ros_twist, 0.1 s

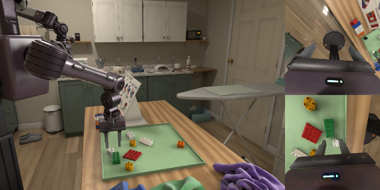R 156 -464 63, 0 0 -100, -66 75 0, 43. L 369 66 370, 0 0 -100, 0 -100 0, 110. Base. Camera -440 -956 497, 84 48 -27, 49 -87 -1

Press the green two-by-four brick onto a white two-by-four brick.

right_twist: {linear: {x: -0.059, y: -0.064, z: -0.047}, angular: {x: 0.00, y: 0.00, z: 0.00}}
right_gripper: {position: 0.043}
left_twist: {linear: {x: 0.000, y: 0.000, z: 0.000}, angular: {x: 0.00, y: 0.00, z: 0.00}}
left_gripper: {position: 0.110}
cmd_vel: {linear: {x: 0.000, y: 0.000}, angular: {z: 0.00}}
